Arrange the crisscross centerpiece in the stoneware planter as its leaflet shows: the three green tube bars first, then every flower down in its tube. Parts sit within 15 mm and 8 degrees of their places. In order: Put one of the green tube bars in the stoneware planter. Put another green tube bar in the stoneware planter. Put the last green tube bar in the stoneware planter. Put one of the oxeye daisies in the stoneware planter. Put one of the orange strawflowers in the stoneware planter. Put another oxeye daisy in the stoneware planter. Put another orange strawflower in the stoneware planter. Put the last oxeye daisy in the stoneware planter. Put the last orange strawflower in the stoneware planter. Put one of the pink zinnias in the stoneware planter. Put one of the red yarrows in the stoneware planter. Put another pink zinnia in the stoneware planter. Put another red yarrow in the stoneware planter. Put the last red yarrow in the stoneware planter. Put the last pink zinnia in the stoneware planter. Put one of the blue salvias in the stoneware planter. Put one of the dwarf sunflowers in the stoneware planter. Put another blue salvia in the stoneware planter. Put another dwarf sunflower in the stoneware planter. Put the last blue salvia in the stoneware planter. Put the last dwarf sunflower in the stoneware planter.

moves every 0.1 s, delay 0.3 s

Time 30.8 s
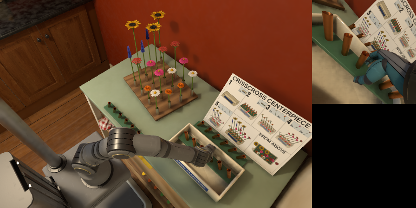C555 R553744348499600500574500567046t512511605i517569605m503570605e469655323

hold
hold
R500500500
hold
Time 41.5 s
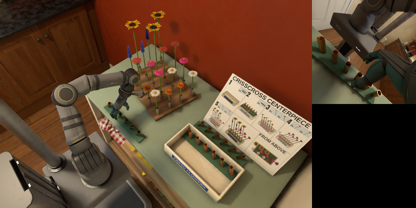C555 R450734403501600500428500431067t513499604i517579605m503579605e406666379

R501516499
R501529499
R501538500
R501539500
R501535500
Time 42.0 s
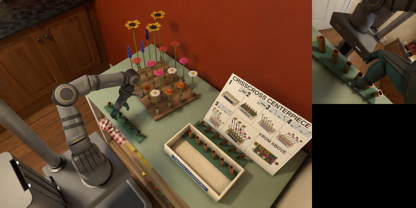C555 R450735403500600500427500431067t513499604i517579605m503579605e406667380

R501527499e499515509
R501521499
R501513499
hold
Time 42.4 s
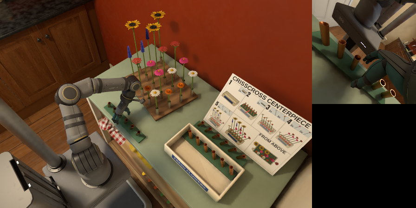C555 R450747403500600499427500431067t513499604i517579605m503580605e406672383

hold
hold
Rt500506500i500495500m500495500
hold
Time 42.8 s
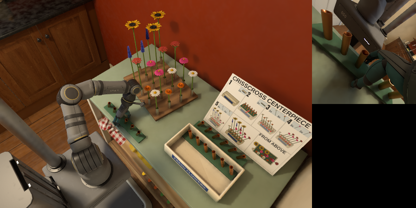C555 R450752403500600500427500431067t513499604i517579605m503580605e406675385

Ri500495500m500494500
Rt500505500i500495500m500495500
Rt500505500i500495500m500495500
Rt500505500i500495500m500495500
Rt500505500i500495500m500495501
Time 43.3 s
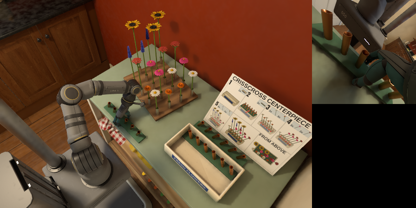C555 R450753403500600500427500431058t513505604i517575605m503576605e406675385

Rt500499500i501500500m500495501
Rt500499500
Rt500506500i500496500m500499500
Rt501519498i499488499m500495499
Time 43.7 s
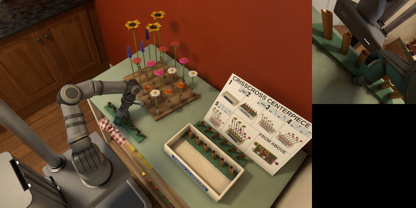C555 R450752403500600500427500431050t513508604i517570605m503571605e406675385

Rt502529494i499482497m500491498
Rt502531493i500480497m500490498
Rt502531492i500479496m501488498
R500498500
R501494499
R501489499m500489498
R501482499
R500479500
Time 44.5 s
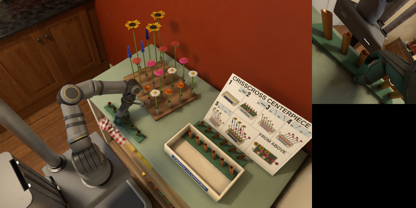C555 R450752403500600500427500431046t513511605i518569605m504570605e406675385

R500478500
R501480499
hold
R501492499
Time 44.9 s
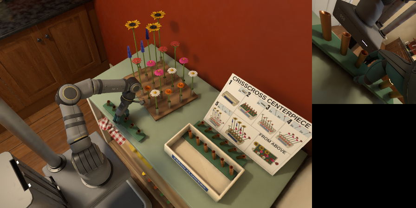C555 R450748403500600500427500431046t512511605i518569605m504570605e406673384

hold
hold
hold
hold
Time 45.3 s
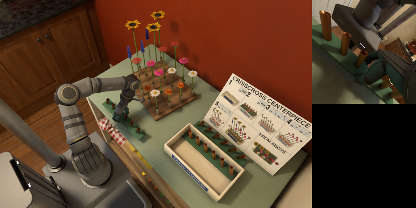C555 R450744403500600500427500431046t512511605i518569605m504570605e406671382

hold
hold
hold
R502498499t504531492
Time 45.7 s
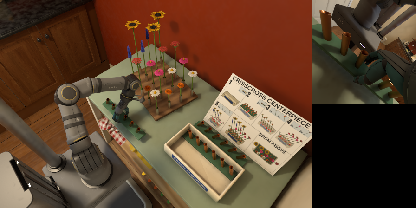C555 R450744403500600500427500431046t512511605i518569605m504570605e406671382

hold
hold
hold
hold
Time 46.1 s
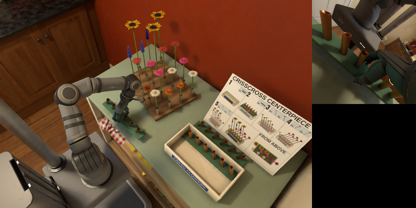C555 R450744403500600500427500431046t513511605i518569605m504570605e406671382

R505493493500496500500
R511487486500492500500
R520477476500485500500
R528471469500480500500
R535466465500477500500
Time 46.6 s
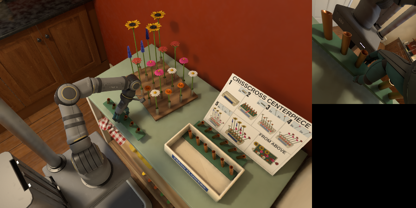C555 R450744402500600500428500431046t514511605i518569605m504569605e406671382

R539465464500475500500
R543465466500474500500t501531492e507483488
R545467467500474500500
R549469470500473500500
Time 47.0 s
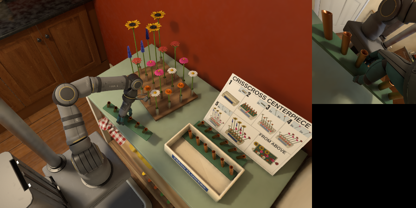C555 R458736394500600500442500419046t514511605i518569605m504569605e407666379

R552471473500473500500
R556473476500473499500
R558476477500474499500
R559479477500474499500
